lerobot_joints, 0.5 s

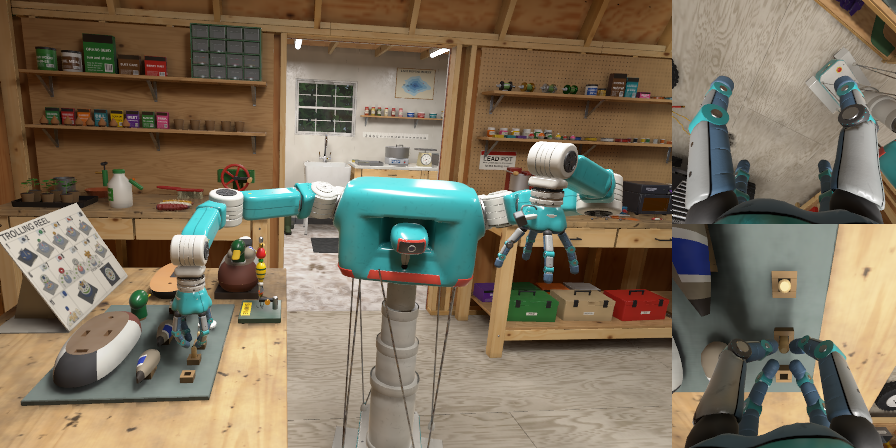R joints 71 68 -72 66 -85 82 132, 543 -479 69, 0 1 -100, 51 86 0, 22, tips 0 -18 123, 17 0 123, 0 18 123, -17 0 123. L joints 99 57 -66 81 -76 106 -42, 509 248 300, 0 0 -100, 0 -100 0, 126, tips 0 73 123, 73 0 123, 0 -73 123, -73 0 123. Torso joints 412. Base. Camera 1407 -49 569, -97 -13 -23, -14 99 4
{"right_j1.pos": 71.1, "right_j2.pos": 68.0, "right_j3.pos": -72.4, "right_j4.pos": 65.7, "right_j5.pos": -85.2, "right_j6.pos": 81.7, "right_j7.pos": 132.5, "right_grip.pos": 17, "right_thumb_x.pos": 0.0, "right_thumb_y.pos": -17.8, "right_thumb_z.pos": 123.0, "right_index_x.pos": 17.1, "right_index_y.pos": 0.0, "right_index_z.pos": 123.0, "right_middle_x.pos": 0.0, "right_middle_y.pos": 17.5, "right_middle_z.pos": 122.8, "right_ring_x.pos": -17.1, "right_ring_y.pos": 0.0, "right_ring_z.pos": 123.4, "left_j1.pos": 99.2, "left_j2.pos": 57.3, "left_j3.pos": -66.4, "left_j4.pos": 80.8, "left_j5.pos": -75.9, "left_j6.pos": 106.3, "left_j7.pos": -42.2, "left_grip.pos": 100, "left_thumb_x.pos": 0.0, "left_thumb_y.pos": 72.7, "left_thumb_z.pos": 123.1, "left_index_x.pos": 72.8, "left_index_y.pos": 0.0, "left_index_z.pos": 123.1, "left_middle_x.pos": 0.0, "left_middle_y.pos": -72.8, "left_middle_z.pos": 123.1, "left_ring_x.pos": -72.8, "left_ring_y.pos": 0.0, "left_ring_z.pos": 123.1, "t1.pos": 412.3, "forward.pos": 0.0, "left.pos": 0.0, "turn_left.pos": 0.0}

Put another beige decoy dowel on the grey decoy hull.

{"right_j1.pos": 69.6, "right_j2.pos": 67.0, "right_j3.pos": -72.7, "right_j4.pos": 65.0, "right_j5.pos": -85.7, "right_j6.pos": 79.7, "right_j7.pos": 132.2, "right_grip.pos": 5, "right_thumb_x.pos": 0.0, "right_thumb_y.pos": -9.8, "right_thumb_z.pos": 123.0, "right_index_x.pos": 9.1, "right_index_y.pos": 0.0, "right_index_z.pos": 122.3, "right_middle_x.pos": 0.0, "right_middle_y.pos": 10.2, "right_middle_z.pos": 122.9, "right_ring_x.pos": -8.0, "right_ring_y.pos": 0.0, "right_ring_z.pos": 122.1, "left_j1.pos": 99.2, "left_j2.pos": 57.3, "left_j3.pos": -66.4, "left_j4.pos": 80.8, "left_j5.pos": -75.9, "left_j6.pos": 106.3, "left_j7.pos": -42.2, "left_grip.pos": 100, "left_thumb_x.pos": 0.0, "left_thumb_y.pos": 72.7, "left_thumb_z.pos": 123.1, "left_index_x.pos": 72.8, "left_index_y.pos": 0.0, "left_index_z.pos": 123.1, "left_middle_x.pos": 0.0, "left_middle_y.pos": -72.8, "left_middle_z.pos": 123.1, "left_ring_x.pos": -72.8, "left_ring_y.pos": 0.0, "left_ring_z.pos": 123.1, "t1.pos": 412.3, "forward.pos": 0.0, "left.pos": 0.0, "turn_left.pos": 0.0}
